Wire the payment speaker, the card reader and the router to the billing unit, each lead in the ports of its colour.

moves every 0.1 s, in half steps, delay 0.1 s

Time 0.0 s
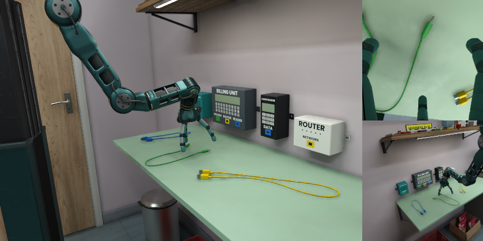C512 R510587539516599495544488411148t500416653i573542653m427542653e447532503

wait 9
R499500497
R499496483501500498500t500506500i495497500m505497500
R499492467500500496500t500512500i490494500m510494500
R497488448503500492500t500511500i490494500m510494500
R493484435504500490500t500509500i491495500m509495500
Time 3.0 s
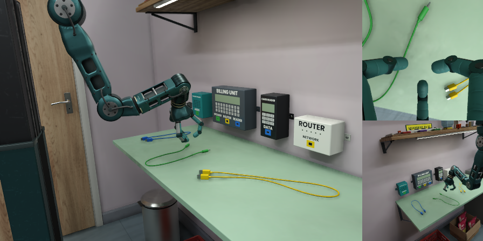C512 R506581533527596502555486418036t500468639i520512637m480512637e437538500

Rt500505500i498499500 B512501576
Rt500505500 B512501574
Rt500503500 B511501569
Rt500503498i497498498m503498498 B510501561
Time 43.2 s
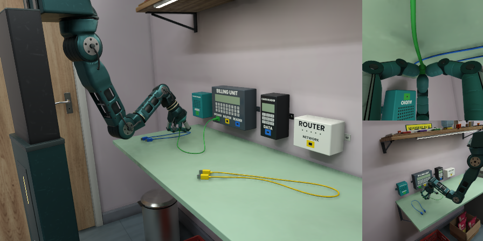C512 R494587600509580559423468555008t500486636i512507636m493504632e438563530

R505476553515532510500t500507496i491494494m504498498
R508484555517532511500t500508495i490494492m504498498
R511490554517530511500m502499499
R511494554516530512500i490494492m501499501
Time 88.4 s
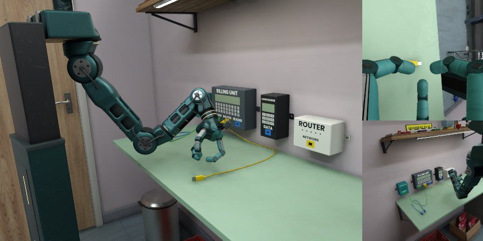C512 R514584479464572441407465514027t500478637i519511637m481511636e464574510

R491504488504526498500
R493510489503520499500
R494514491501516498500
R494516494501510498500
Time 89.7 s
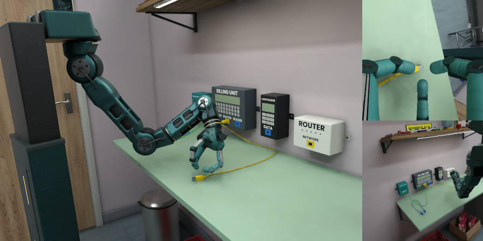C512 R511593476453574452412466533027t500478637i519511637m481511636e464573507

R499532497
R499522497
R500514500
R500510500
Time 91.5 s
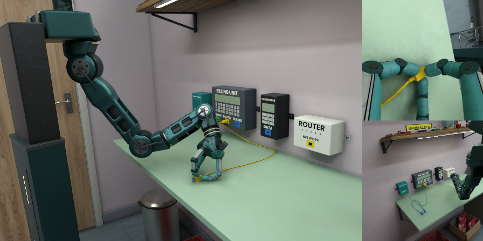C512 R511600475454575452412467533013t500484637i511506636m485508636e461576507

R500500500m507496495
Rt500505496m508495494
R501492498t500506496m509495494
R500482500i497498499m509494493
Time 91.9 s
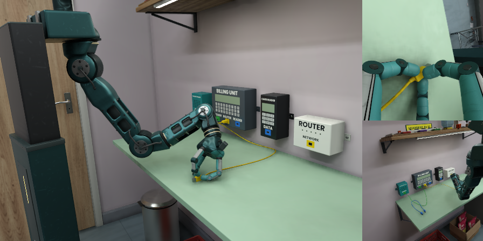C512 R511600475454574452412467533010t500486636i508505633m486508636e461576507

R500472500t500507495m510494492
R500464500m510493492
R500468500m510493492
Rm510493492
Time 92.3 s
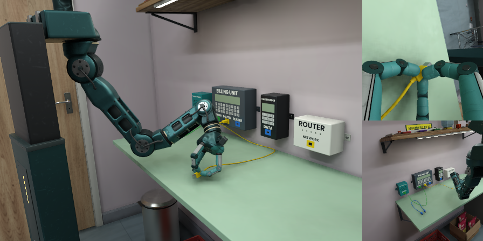C512 R511594475454574451412467533009t500486636i507504633m486508636e463575507

R500496500i498499500m510492492
Rm510492491
Rm510492491
Rm510492491
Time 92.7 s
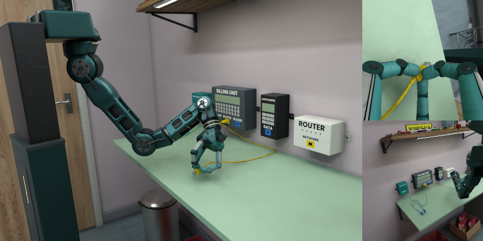C512 R511592475454574451412467533008t500486636i506504633m486508636e464574507

Rm510492491
R503490499499496502500t500508494i500500501m510491491
R509474501495490504500m510491491
R518468502490484508500m510491491
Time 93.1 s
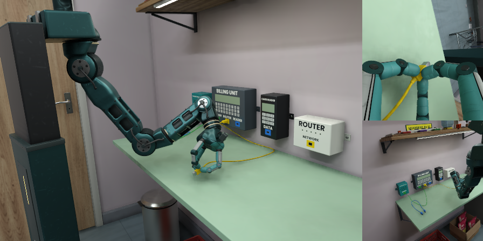C512 R511592475454574451412467533008t500486636i506504633m486508636e464574507

R526472504488478511500m510491491
R531478503486472515500m510491491
R533480504483468516500m510490490
R533482504483468516500m510490490
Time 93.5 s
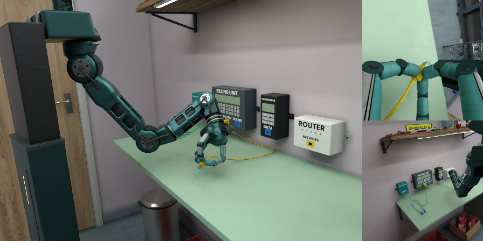C512 R516586475457566439410462522008t500486636i507504634m486508636e467571509

R533484504483470516500m510490490
R533484504483470516500m510490490
R533486504484470518500i500500501m510490490
R533488504484470518500m510490490
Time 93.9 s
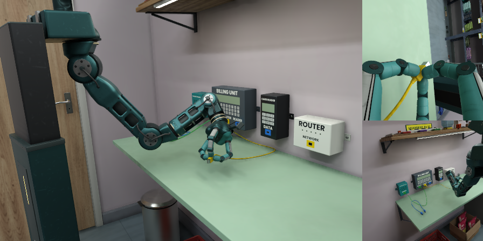C512 R522582475464555424412454509008t500486636i507504634m486508636e468570512

R534488502484470518500m510490490
R531488503484470518500m510490490
R533488504484470518500m510489490
R533488504482470517500m510489490
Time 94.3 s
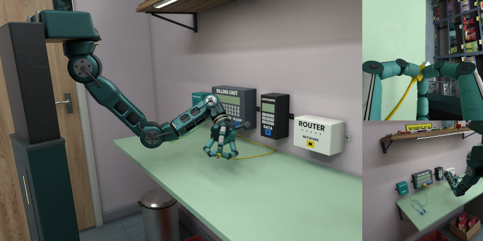C512 R531579475477539411419441495009t500486636i507504636m486508636e469569515

R533488504482470517500m510489490
R533488504484470518500t500509493i500501500m510489489
R534488502483472520500m510489489
R534488502481472519500m510489489
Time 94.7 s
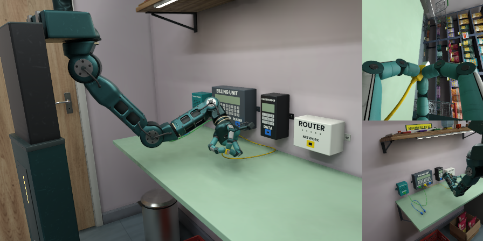C512 R538576476493526404430430486009t500486636i507504636m486508636e469569516

R534488502482472517500t500508494i494497493m511491491
R536490503482470517500t500505496i498499496m507494494
R536490503481470519500i501500499m506493494
R534490502481472519500t500506495m508492493
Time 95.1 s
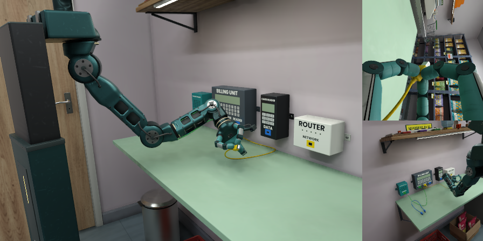C512 R546573476510513401444419483007t500486636i505503632m486508636e469570516

R536488503481472519500t500505496i500500501m507494494
R536490503481472519500t500505497m507494495
R536490503481472519500i499499499m507494495
R525494501486480515500m507494495
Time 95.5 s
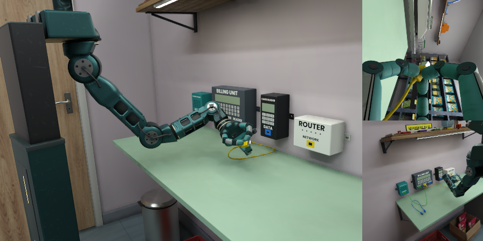C512 R554571477529503404459410485008t500486636i506504633m486508636e468570516

R512496500m507494494
Rm507494495
Rm507494494
Rm507494494
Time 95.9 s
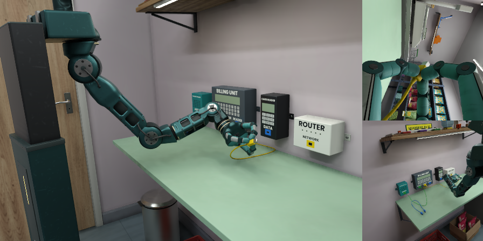C512 R558570477537499407467407487008t500486636i506503632m486508636e468570515

R509498501495492504500m507494494
R522496502488482511500m507494494
R534494502482476517500m507494494
R537494502478472520500m507494494
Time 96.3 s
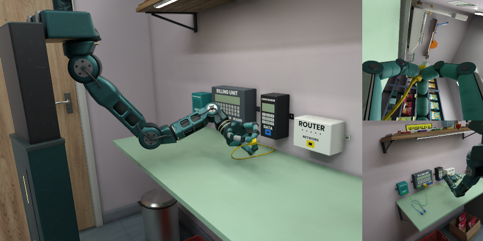C512 R561569477545497411473404490008t500486636i506503632m486508636e468570515

R537494502478472520500m507494494
R536496503481472519500m507494494
R536498503481474519500m507494494
R536498503479474518500m507494494
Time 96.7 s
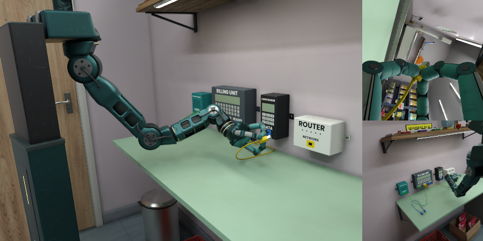C512 R569568478562492422488401500008t500485636i506503632m486508636e468570513

R536500503478472520500m507494494
R536502503478472520500m507494494
R534502502479474518500m507494494
R537504502479474518500m507494494
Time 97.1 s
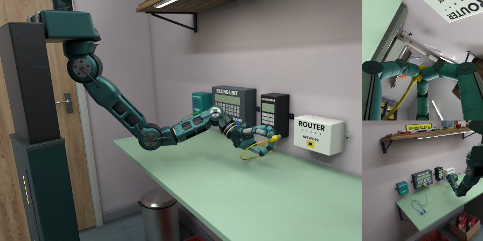C512 R577568479577491437500401514008t500485636i506503632m486508636e469570511

R536508503479472518500m507494494
R534510502479472518500m507494494
R534514502479472518500m507494494
R534516502478472517500m507494494
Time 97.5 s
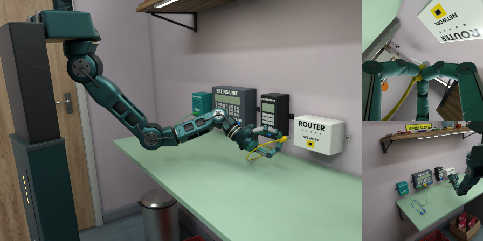C512 R585570480589494454509405529008t500485636i506503632m486508636e470569508

R534520502478472517500m507494494
R534522502479472518500m507494494
R533522504481474516500m507494494
R531522503483474513500m507494494
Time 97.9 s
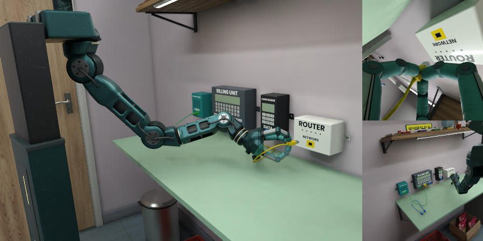C512 R592574481596500473513412545008t500485636i506503632m486508636e473567505

R534518507485478512500m507494494
R535514512489484510500m507494494
R534508517493490507500t500506496i499499500m507493494
R528506515497494505500i499500500m507494494
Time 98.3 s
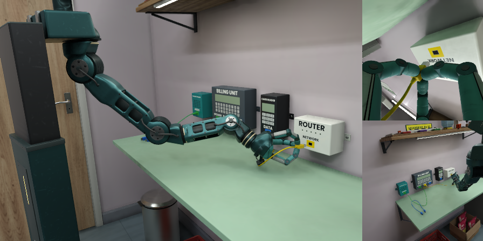C512 R599578482599505486512417555008t500485636i506503632m486508636e478562503

R517502511499496502500m507494494
R507500504m507493493
Rt500507495i499499499m509492492
Rt500508495i498499499m509491492
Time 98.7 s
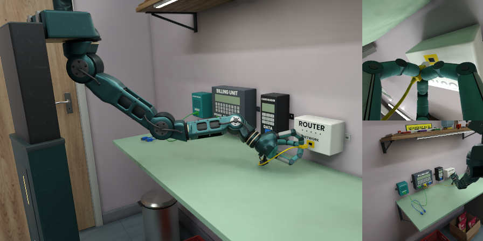C512 R603579485599507489512418556008t500486636i505503632m486508636e482558503

Rm509491492
R501500503503500499500m509491492
R504500505508498495500m509491492
R507500507510498492500i498499498m509491492
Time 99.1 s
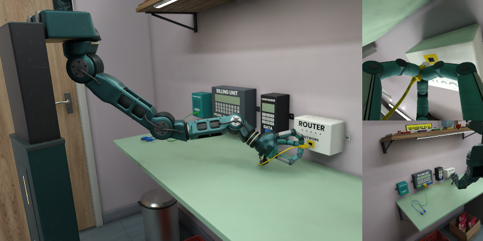C512 R603579485599507489512418555007t500486636i505503632m486508636e482558503

R508500505509498494500m509491492
R507500507m509491492
R507498504501500498500m509491492
R508498505m509491492
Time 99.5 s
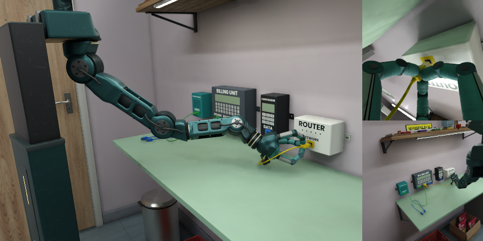C512 R605579486599504491508415551007t500486636i505503631m486508636e483557503

R508500505500492500500i499499500m509491492
R507500504502478501500m509491492
R507500504502470501500m510491491
R510500506500470500500t500509493i497498498m511490490
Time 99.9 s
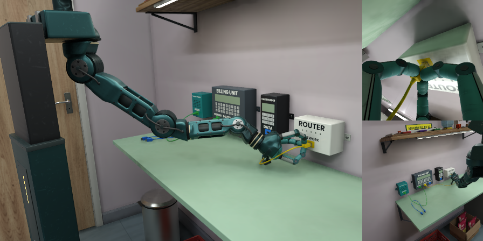C512 R606578487600503500503414551007t500486636i504503631m486508636e484556501

R510500506500478500500t500510493i496498497m512489489
R507500504500488500500t500511492i496498497m513489489
Rm513489488
R502498504i498499499m513489488
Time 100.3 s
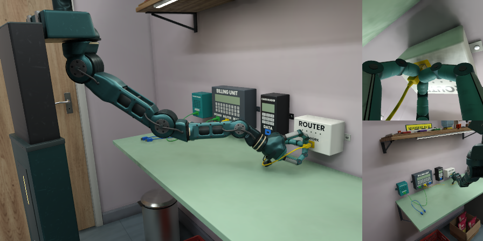C512 R607579488599503513496414551005t500486636i502501629m486508635e484555497

Ri499499500m513488489
Rm513488488
Rm513488488
R504498505m513488488
R506498506m513488488
